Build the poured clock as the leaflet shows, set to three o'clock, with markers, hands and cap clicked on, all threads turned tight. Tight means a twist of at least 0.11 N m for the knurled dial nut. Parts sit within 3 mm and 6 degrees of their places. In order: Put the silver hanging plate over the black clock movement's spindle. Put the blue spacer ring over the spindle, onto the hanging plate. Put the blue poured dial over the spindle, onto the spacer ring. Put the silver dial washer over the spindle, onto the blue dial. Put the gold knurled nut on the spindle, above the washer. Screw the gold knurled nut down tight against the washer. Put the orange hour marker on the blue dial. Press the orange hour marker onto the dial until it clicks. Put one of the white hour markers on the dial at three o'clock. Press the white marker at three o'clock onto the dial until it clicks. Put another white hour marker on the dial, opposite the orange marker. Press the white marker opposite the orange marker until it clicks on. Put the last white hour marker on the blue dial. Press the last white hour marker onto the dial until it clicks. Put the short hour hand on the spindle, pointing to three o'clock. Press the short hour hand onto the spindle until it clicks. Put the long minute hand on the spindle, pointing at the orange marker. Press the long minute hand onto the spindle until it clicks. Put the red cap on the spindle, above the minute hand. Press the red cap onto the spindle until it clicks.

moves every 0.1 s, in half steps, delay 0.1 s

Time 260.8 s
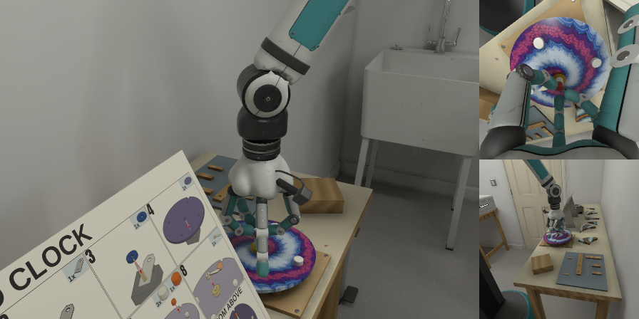C526 R509611412500600500405500531019t500483633i612464630m510514633r490514633l388464630e572469420

hold
Ri500499500
hold
hold
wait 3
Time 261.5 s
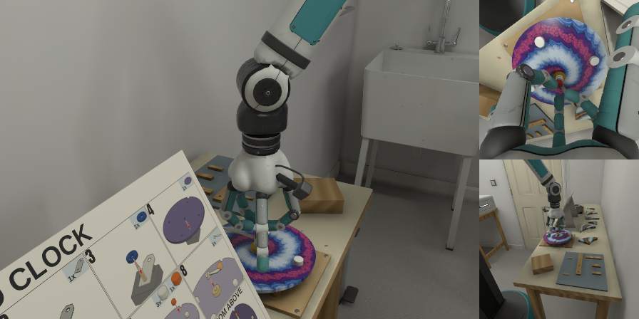C526 R509610412500600500405500531019t500483633i613463629m510514633r490514633l387464629e573467420

Rt500504500m498497500r502497500
R503500500t500505500m497496500r503496500
R503508500t500505500m497496500r503496500
R503516500t500505500m497495500r503495500
R503520500t500505500m497495500r503495500
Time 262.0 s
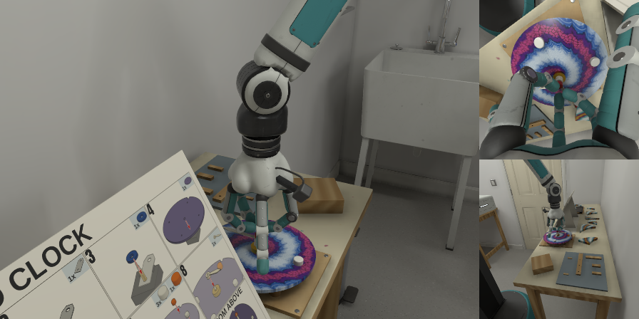C526 R509611412500600500405500531010t500488633i613463629m508511633r492511633l387464629e572468420

R504520501t500505500m497495500r503495500
R503520502t500501500m498499498r502498498
R503528502t500505496i499501501m496495494r504495494l502501502
R503528502t500510493i496502504m493491491r507491491l504501504
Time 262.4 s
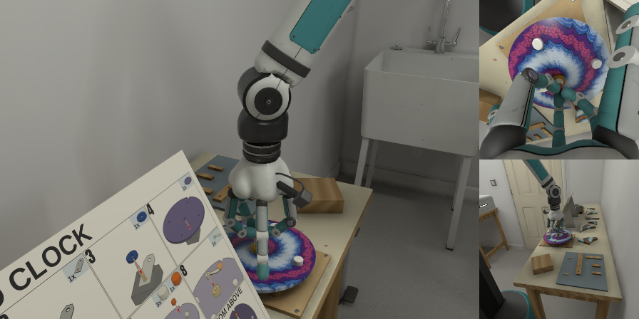C526 R510613412500600500405500531007t500489632i613463629m507509634r492510634l387464629e571470420

R502522501t500513491i493503506m491488489r509488489l506502505
R502512501t500513493l506502505
R502504501i494502505l506502505
R502496501t500513492i494502505l506502505
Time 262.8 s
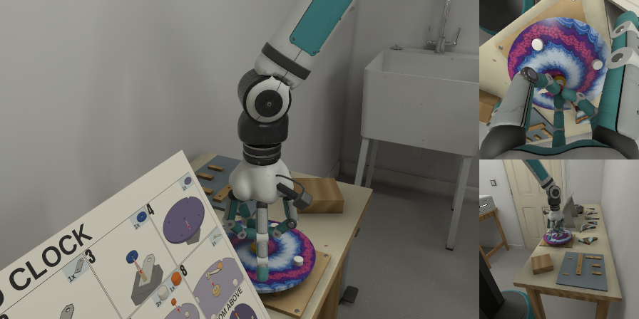C526 R510614412500600500405500531007t500490630i606466635m507510633r492510633l393466634e571470419

R500490503i494502504l506502504
R503490502i495502504r509488488l506502504
R503492502t500513490i497501502l507502504
Rt500508494i496501502l507502504
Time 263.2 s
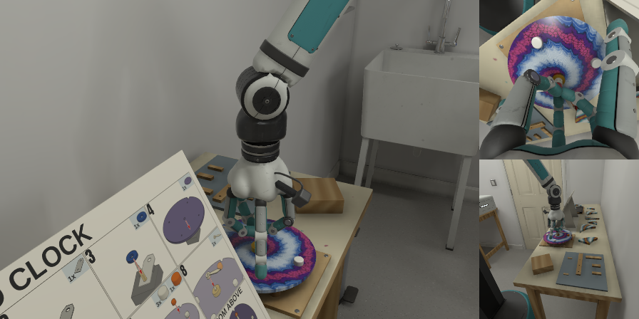C526 R509613412500600500405500531000t500495629i600468640m506506631r494506631l400468639e571469420

Ri499500501m493492492r508492492l507502504
Rt500494504i511496491m501504502r500504502l487496491
Rt500490503m503507502r497507502l485495489
Rt500488503m504509502r496509501l485495489
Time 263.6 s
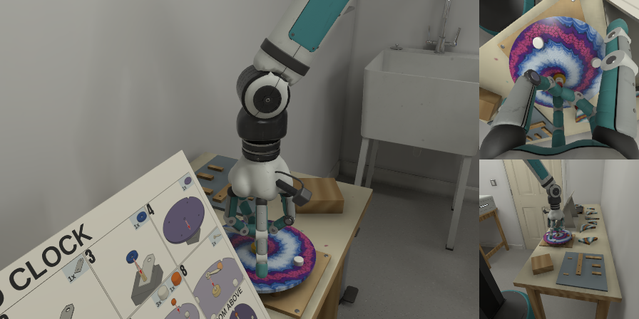C526 R509613412500600500405500531001t500493630i603467638m507506632r493507632l400467639e572469420

Ri508498493l491497492
hold
hold
Ri501499499
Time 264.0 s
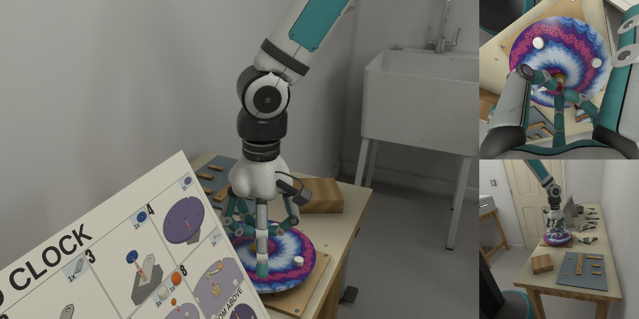C526 R509613412500600500405500531019t500483633i612464629m510514633r490514632l388464629e572469420

R502494501
R502490501
R503486500
R504484501
hold
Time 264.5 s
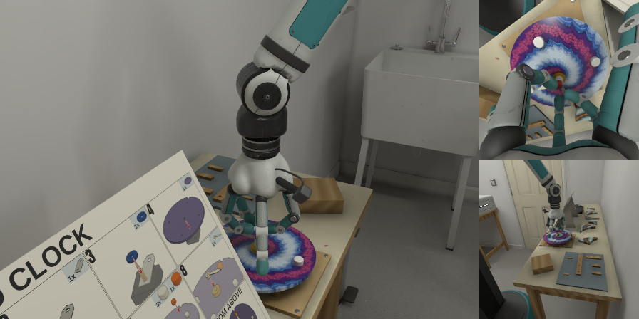C526 R509611412500600500405500531019t500482633i613463629m510514633r490514632l387463629e572468420

hold
hold
hold
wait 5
R503476500t500497500m502503500r498503500
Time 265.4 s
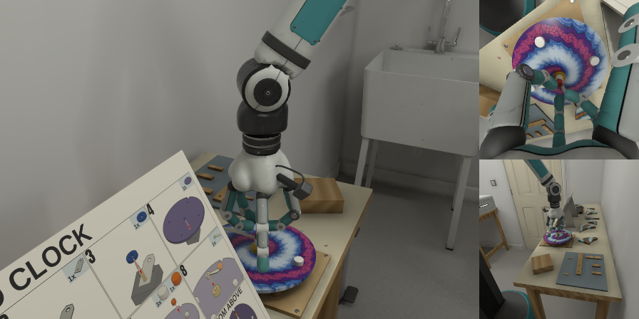C526 R510610412500600500405500531019t500482633i613463629m510514633r490514632l387463629e573467420

R506452499t500493500m504506500r496505500
R522432491t500490500m506508500r494508500
R537424483t500489500m507509500r493509500
R553426475t500489504m507509504r493510504
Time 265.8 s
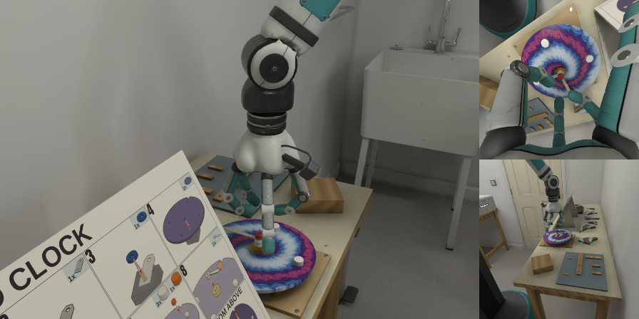C526 R512599410500600500405500531034t500474633i613463629m514520633r486520632l387463629e578461420

R565434468t500490507m507509507r493509508
R562446469t500493506
R552458476
R540468482r499501501
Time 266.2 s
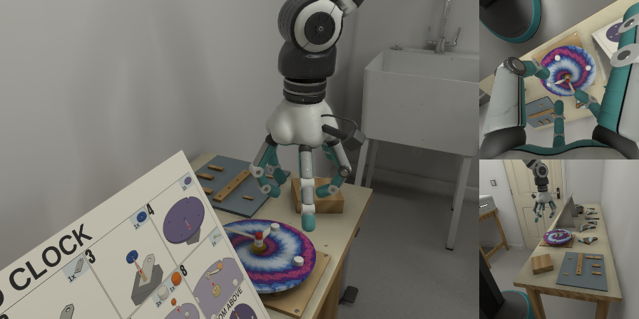C526 R525586404500600500405500531058t500463639i613463629m521530639r478530640l387463629e592449418

R529476487
R516486495
hold
hold
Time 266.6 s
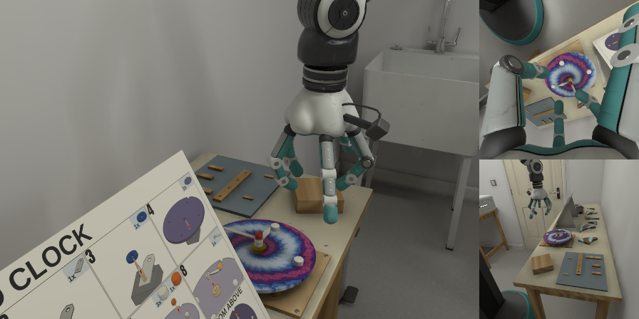C526 R530582401500600500405500531059t500462639i613463629m522530640r478530640l387463629e598445418

hold
R504498501
R504498501
hold
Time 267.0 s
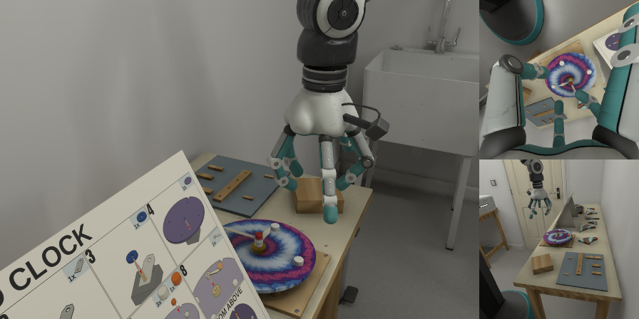C526 R530582402500600500405500531059t500462639i613463629m522530640r478531640l387463629e598445418

hold
hold
hold
hold
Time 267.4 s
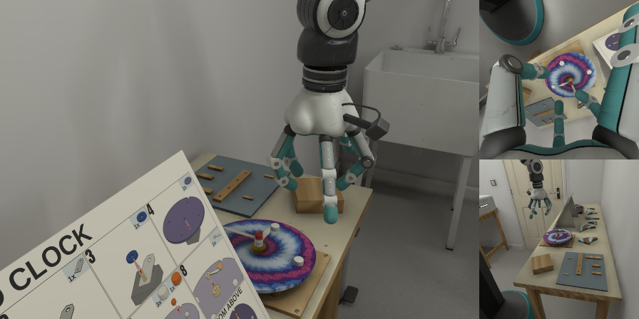C526 R530582402500600500405500531059t500462639i613463629m522530640r478531640l387463629e598445418

hold
hold
hold
hold
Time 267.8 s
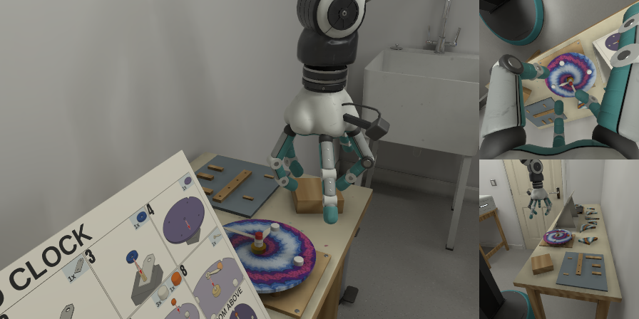C526 R530582402500600500405500531059t500462639i613463629m522530640r478531640l387463629e598445418

done
